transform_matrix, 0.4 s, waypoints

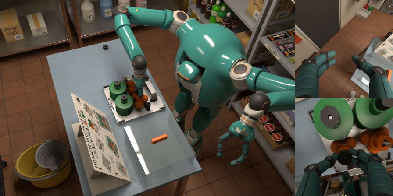R 386 -102 118, 0 -1 -100, -47 -88 1, 24, tips 0 -20 145, 12 20 146, -12 22 146. L 425 502 379, 64 20 -74, 31 -95 1, 39, tips 0 29 146, 12 -27 147, -12 -27 147. Base. Camera 984 696 1376, -39 -47 -79, -80 60 3
right matrix: 0.881 -0.473 -0.003 0.386 -0.473 -0.881 -0.007 -0.102 0.001 0.007 -1.000 0.118; gripper: 0.024; thumb: 0.000 -0.020 0.145; index: 0.012 0.020 0.146; middle: -0.012 0.022 0.146
left matrix: 0.698 0.311 0.644 0.425 0.236 -0.950 0.203 0.502 0.676 0.010 -0.737 0.379; gripper: 0.039; thumb: 0.000 0.029 0.146; index: 0.012 -0.027 0.147; middle: -0.012 -0.027 0.147
base: 0.000 0.000 0.000

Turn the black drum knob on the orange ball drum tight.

right matrix: 0.217 -0.976 -0.006 0.384 -0.976 -0.217 -0.006 -0.101 0.005 0.007 -1.000 0.119; gripper: 0.009; thumb: 0.000 0.007 0.131; index: 0.012 -0.001 0.138; middle: -0.012 -0.003 0.137
left matrix: 0.698 0.311 0.645 0.424 0.236 -0.950 0.203 0.503 0.676 0.011 -0.737 0.380; gripper: 0.040; index: 0.012 -0.028 0.147; middle: -0.012 -0.028 0.147
